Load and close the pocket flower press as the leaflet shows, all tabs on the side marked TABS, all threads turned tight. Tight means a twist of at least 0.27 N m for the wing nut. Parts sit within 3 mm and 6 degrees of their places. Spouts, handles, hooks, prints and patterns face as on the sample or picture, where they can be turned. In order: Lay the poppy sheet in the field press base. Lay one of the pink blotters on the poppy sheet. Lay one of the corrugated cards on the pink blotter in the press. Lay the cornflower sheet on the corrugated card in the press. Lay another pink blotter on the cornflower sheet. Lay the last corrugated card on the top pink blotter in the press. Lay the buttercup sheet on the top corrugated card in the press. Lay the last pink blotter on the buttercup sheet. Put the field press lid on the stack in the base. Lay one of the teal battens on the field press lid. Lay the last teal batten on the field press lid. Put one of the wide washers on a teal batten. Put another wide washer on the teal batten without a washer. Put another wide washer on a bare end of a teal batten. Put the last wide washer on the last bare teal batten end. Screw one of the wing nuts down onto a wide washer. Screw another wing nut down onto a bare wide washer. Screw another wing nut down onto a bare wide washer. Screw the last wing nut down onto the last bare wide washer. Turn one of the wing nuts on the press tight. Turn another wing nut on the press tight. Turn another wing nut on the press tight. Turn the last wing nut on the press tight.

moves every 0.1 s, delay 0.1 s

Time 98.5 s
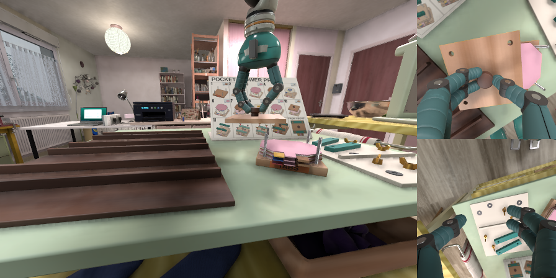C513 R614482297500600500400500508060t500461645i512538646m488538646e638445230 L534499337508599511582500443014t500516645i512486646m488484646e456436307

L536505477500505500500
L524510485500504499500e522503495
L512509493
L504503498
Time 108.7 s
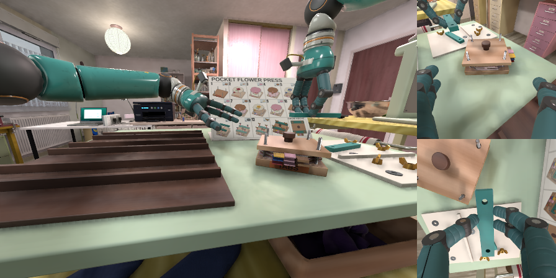C513 R564502339501600500506500600019t500481645i512517646m488517647e605443277 L513508339582542460453508412126t500579643i512423644m488423644e417487304

R454501479500527500500e487494507
R466506484499521500500e489496506
R479511490499514501500
R490508495500507501500
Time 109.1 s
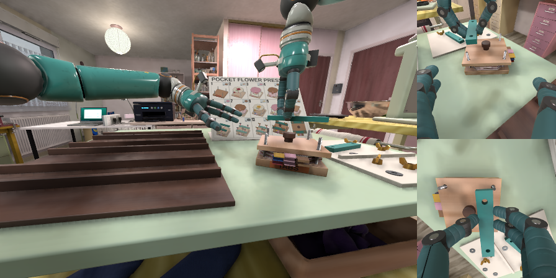C513 R546504332501600499541500591019t500481645i512517646m488517647e600440280 L513508339582542461453508412126t500579643i512423644m488423644e417487304

L500501500
hold
hold
hold
R501501502
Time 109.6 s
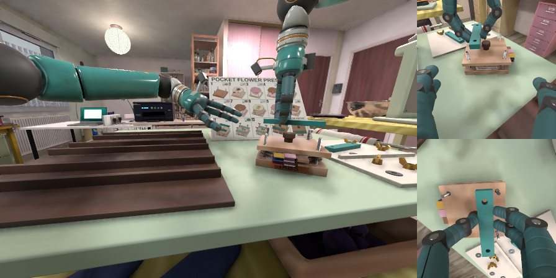C513 R545505331500600499544500590019t500481645i512517646m488517647e599440280 L513508339582542461453508412126t500579643i512423644m488423644e417487304

R501502504
R501502505
R501502505
R501502505500500499500
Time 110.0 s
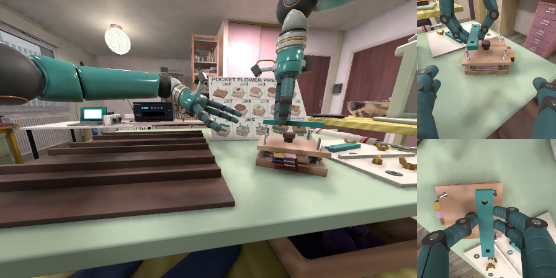C513 R545506332500600499544501590019t500481645i512517646m488517647e599441281 L513508339582542461453508412126t500579643i512423644m488423644e417487304

R501502505
R501502504
R501502504
R501502505
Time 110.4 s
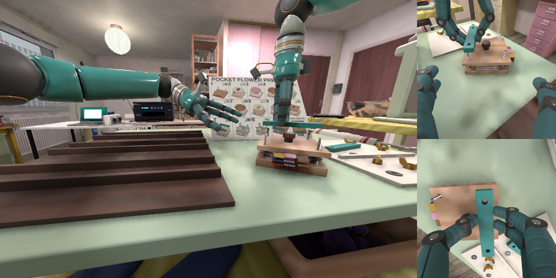C513 R546507334501600499544500590019t500481645i512517646m488517647e597441282 L513508339582542461453508412126t500579643i512423644m488423644e417487304

R501502505
R501502504
R501503502
R500505501
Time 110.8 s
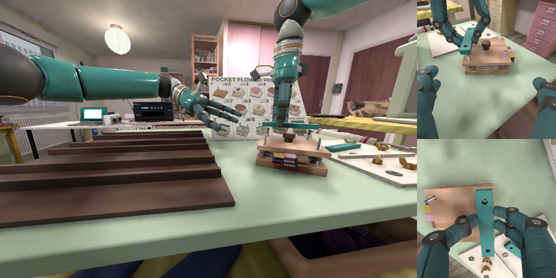C513 R546508336501600499544500590019t500481645i512517646m488517647e597442283 L513508339582542461453508412126t500579643i512423644m488423644e417487304

R500506500
R500505500
R500504500
R500505500
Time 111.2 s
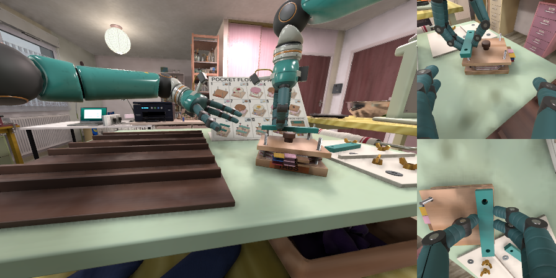C513 R546510336501600499544500590019t500481645i512517646m488517647e597443283 L513508339582542461453508412126t500579643i512423644m488423644e417487304

R500505500
R500505500
R500505500
R500505500
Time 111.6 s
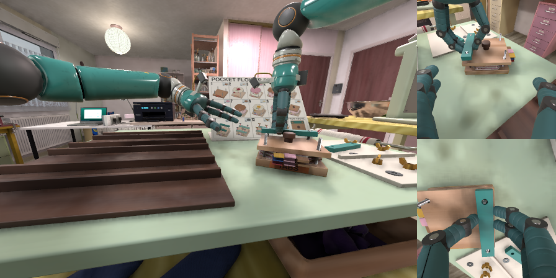C513 R546512336501600499544500590019t500481645i512517646m488517647e597444283 L513508339582542461453508412126t500579643i512423644m488423644e417487304

R500505500
hold
hold
R500500500
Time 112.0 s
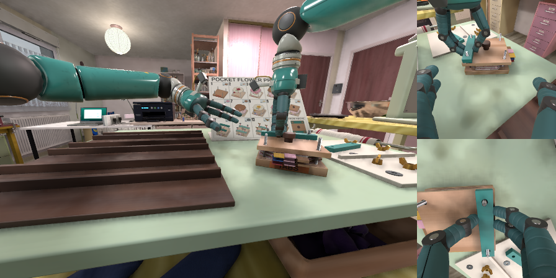C513 R546514336501600499544500590019t500481645i512517646m488517647e597445284 L513508339582542461453508412126t500579643i512423644m488423644e417487304

hold
Rt500507498i500494499m500494498
Rt500503499i500498499m500498499
Rt500499500i500501500m500501500
Rt500498500i500502500m500502500
Rt500497500i500503500m500503500
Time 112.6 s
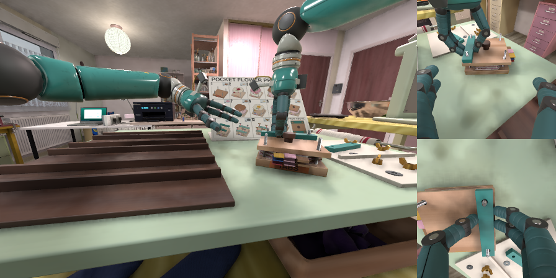C513 R546514336501600499544500590021t500479645i512518647m488518647e597445284 L513508339582542461453508412126t500579643i512423644m488423644e417487304

Rt500497500i500504500m500503500
Ri500504500m500505500
hold
Ri500502500
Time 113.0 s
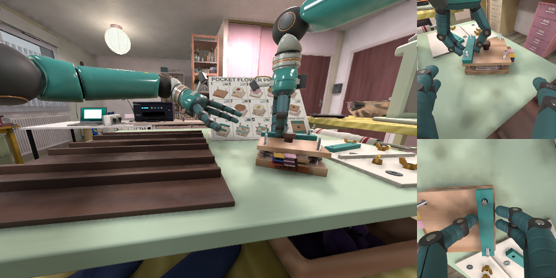C513 R546514336501600499544500590028t500476645i512522647m488522647e597445284 L513508339582542461453508412126t500579643i512423644m488423644e417487304

Rt500499500
Ri500501500
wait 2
R501489500
R504479500500498500500
R517478500500490500500
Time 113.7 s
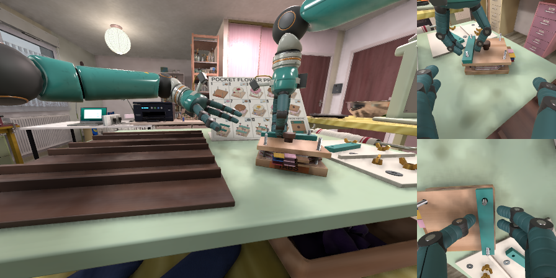C513 R547512336501600499544500590031t500475645i512523647m488524647e597445283 L513508339582542461453508412126t500579643i512423644m488423644e417487304

R531484499500481500500e518495486
R541491500500475500500e522497483
R545497500500473500500e524502482
R547501500500473500500e523504482
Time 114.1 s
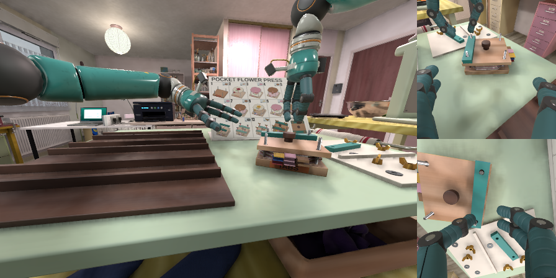C513 R559505336501600500520500598031t500475645i512523647m488524647e604442278 L513508339582542461453508412126t500579643i512423644m488423644e417487304

R546502499500473500500
R543507499500474500500
R537512500500477500500
R523516500499486500500
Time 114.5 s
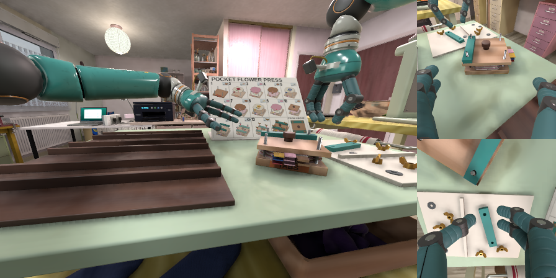C513 R580506342500600500478500598031t500475645i512523647m488524647e616445277 L515508344582542462455508411126t500579643i512423644m488423644e419487308

R509517500500494500500
R502511500
hold
R500500500
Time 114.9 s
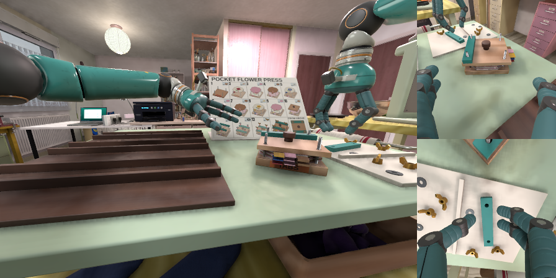C513 R587513342500600500465500594031t500475645i512523647m488524647e619448276 L515508344582542462455508411126t500579643i512423644m488423644e419487308

hold
R500502500
R500510500
R500518500
R500519500
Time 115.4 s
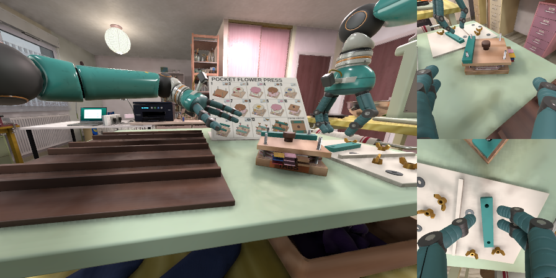C513 R587514342500600500465500594031t500475645i512523647m488524647e619449276 L515508344582542462455508411126t500579643i512423644m488423644e419487308

R500517500
R499514500
R500512500e499500501
R500507500e499499501
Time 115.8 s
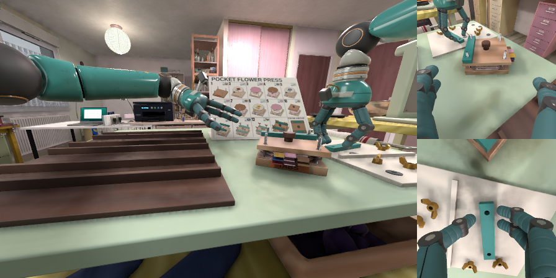C513 R587522342500600500465500594031t500475645i512523647m488524647e619452277 L515508344582542462455508411126t500579643i512423644m488423644e419487308

hold
hold
hold
Rt500503501i500496500m500495500
Rt500504501i500495500
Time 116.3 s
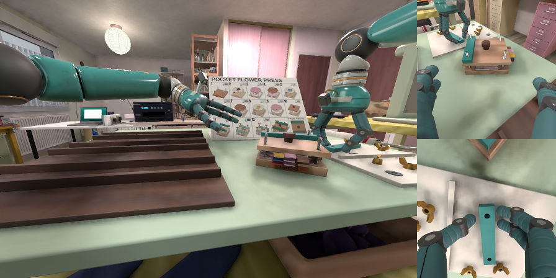C513 R585524335500600500467500594031t500475645i512523647m488524647e616452269 L513508339582542461453508412126t500579643i512423644m488423644e417487304

Rt500504500i500495500m500495500
Rt500506500i500495500m500495500
Rt500506500i500495500m500495500
Rt500501500i500495500m500498500
